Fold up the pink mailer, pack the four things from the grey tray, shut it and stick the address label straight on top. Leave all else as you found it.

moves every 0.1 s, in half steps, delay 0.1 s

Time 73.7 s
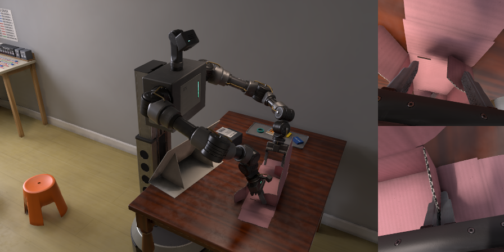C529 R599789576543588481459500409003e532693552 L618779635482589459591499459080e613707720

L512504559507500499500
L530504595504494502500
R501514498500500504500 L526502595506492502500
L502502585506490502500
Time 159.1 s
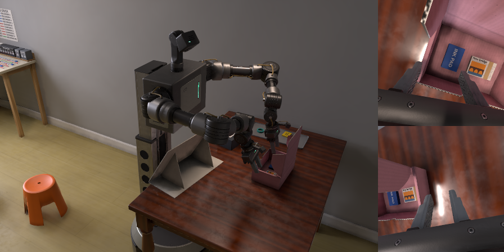C529 R591753595542591497450521416030e532669548 L627765660524597490459501409068e619673722

L534502575500464500500
L534502575500464500500
L536502575500464500500
L536502575500464500500e494492545
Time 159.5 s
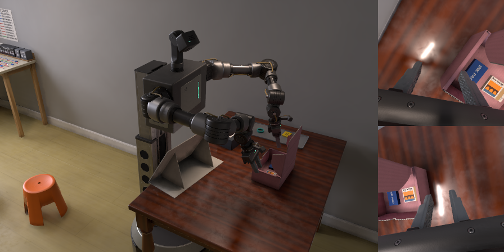C529 R590753596542591497450521416030e532669548 L635765676526597496485500401068e619674734

L534500575500464500500e494490541
Re502502501 L535500573500464500500e492500540
L535500573503464499500
L534502575502464501500
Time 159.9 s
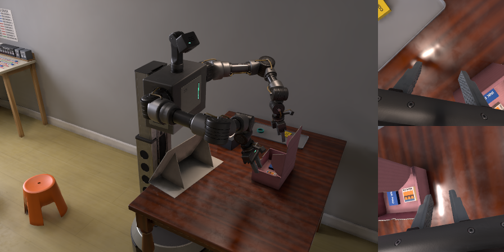C529 R590753596542591497450521416030e532670548 L643766692526597503512500401068e617673745

L534502575500464500500
L534502575501464498500
L536502575501464498500
L535502573500464500500
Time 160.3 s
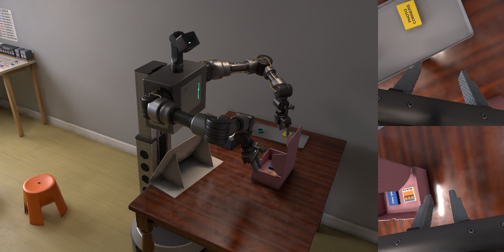C529 R591753596542591497450521416030e532670548 L651766709524597510539500408068e615674753

L534502575500462500500
L535502573500464500500e492500518
L535502573500464500500e494498515
L534502575501464498500e499500508
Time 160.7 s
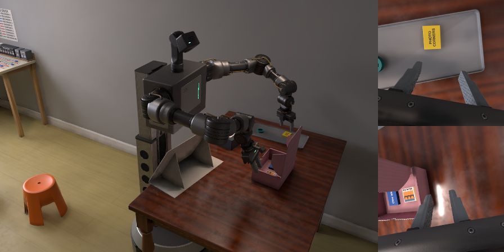C529 R590753596542591497450521416030e532669548 L659767725520597516563500422068e613675758

L532500569501466498500
L521498543501480498500
hold
hold
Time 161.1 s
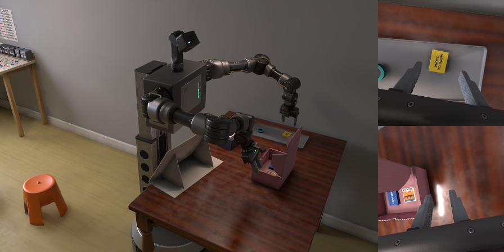C529 R591753596542591497450521416030e532669548 L665767738516597520579500438068e612675760

hold
L499500497500500500500
L500506500
L501536503
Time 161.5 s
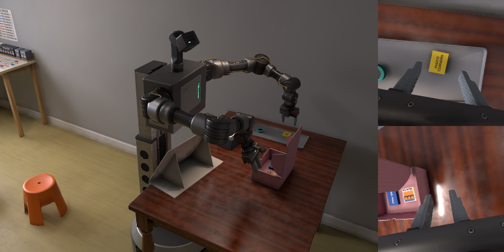C529 R590753595542591497450521416030e532669548 L665767738516596521579500438068e612675760

L500566504
L498576506
L498570504
L499560502
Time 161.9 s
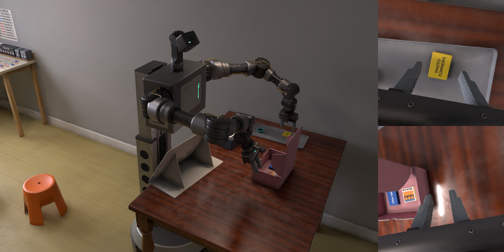C529 R591753596542591497450521416030e532669548 L665779739516596521579500439068e613682757

L500546500
L500526500
hold
hold
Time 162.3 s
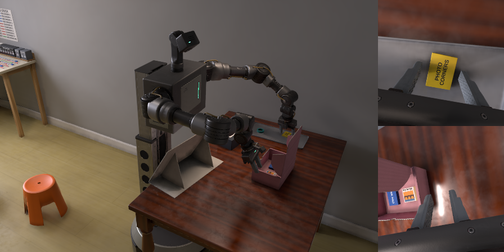C529 R591753596542591497450521416030e532669548 L665789739516597521579500438068e613688755

L498498499500500500472
hold
hold
hold
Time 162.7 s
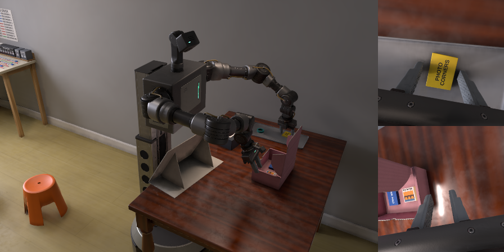C529 R590753596542591497450521416030e532669548 L665789739516597521579500438057e613688755

hold
hold
L500492500
L500456500
L500424500
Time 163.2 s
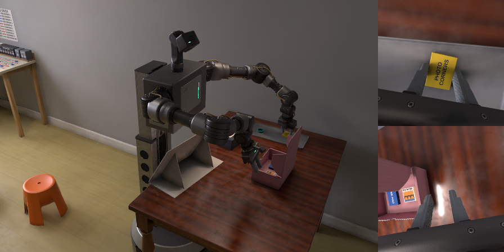C529 R591753596542591497450521416030e532669548 L665789739516597521579500438044e613688755

L498440499
L497478501
hold
hold
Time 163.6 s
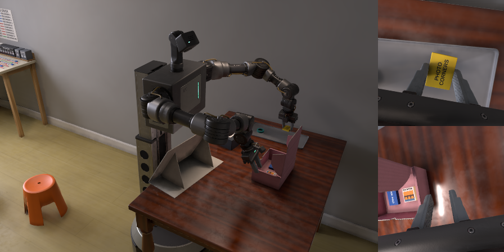C529 R590753596542591497450521416030e532669548 L665777739516596521579500438044e612682758

hold
hold
L495458491500500500505
L489424478500504500500e501456509
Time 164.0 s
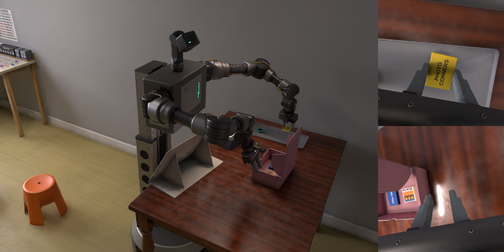C529 R591753596542591497450521416030e532669548 L665778739516597521579500438044e613682758

L481436453500516500500e502456501
L468468431500530500500e506476492
L460490414500536500500
L456498408499536502500
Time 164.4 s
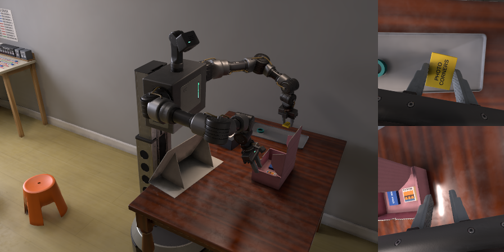C529 R590753596542591497450521416030e532669548 L661766730519596519571500429044e613674759

L457498406499536502500
L457498404500538500500e516484450
L455498404500538500500e517478442
L455498405500536500500
